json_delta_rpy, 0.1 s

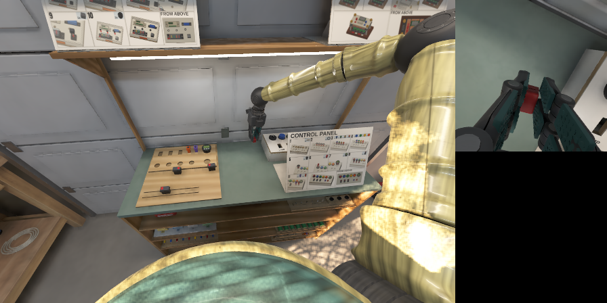R 778 -279 982, 0 1 -100, 6 -100 -1, 17. Base. Head -10 44. Camera 131 -15 1520, 71 -12 -69, -17 -98 0

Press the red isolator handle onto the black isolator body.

{"arm": {"position": {"x": 6.7, "y": -23.1, "z": 0.2}, "rotation": {"roll": 0.0, "pitch": 0.1, "yaw": -1.1}, "grip": 0.07}}
